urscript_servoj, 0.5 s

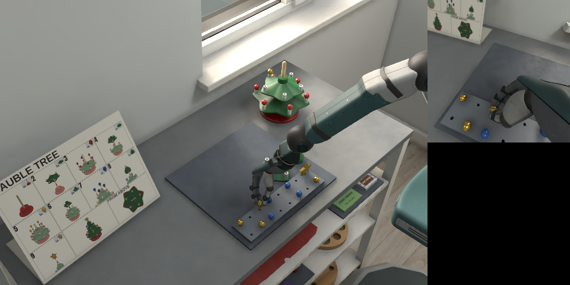R joints -44 26 109 20 62, 438 412 57, -31 44 -84, 92 -10 -39, 8, tips 14 34 124, 24 58 126, 6 57 125. Torso joints 585. Camera -146 1190 1195, 52 -52 -68, -71 -71 0
servoj([-0.7627, 0.4610, 1.8974, 0.3483, 1.0883])
rq_move(233)
set_thumb([0.014, 0.034, 0.124])
set_index([0.024, 0.058, 0.126])
set_middle([0.006, 0.057, 0.125])
set_torso([0.585])

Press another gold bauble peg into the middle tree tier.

servoj([-0.7614, 0.4715, 1.9026, 0.3323, 1.1143])
rq_move(255)
set_thumb([0.016, 0.047, 0.120])
set_index([0.022, 0.050, 0.123])
set_middle([0.006, 0.051, 0.122])
